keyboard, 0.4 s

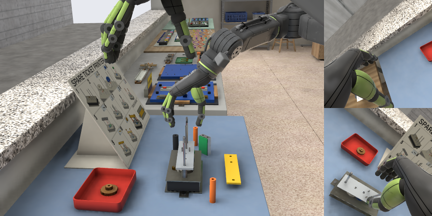R 49 352 895, 0 100 -9, -100 0 6, 53, tips 15 12 124, 21 81 126, 3 81 125, -13 82 122, -28 83 109. L -19 104 554, 0 100 0, 100 0 -5, 96, tips 15 12 123, 21 -106 124, 4 -106 125, -13 -107 122, -28 -104 102. Base. Camera 513, -1 33 94, 100 3 0

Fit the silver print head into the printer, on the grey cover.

R> z3 thumb 0 -10 1 index -2 12 1 middle 1 -20 -13 ring 0 -16 -7 little 1 -8 0
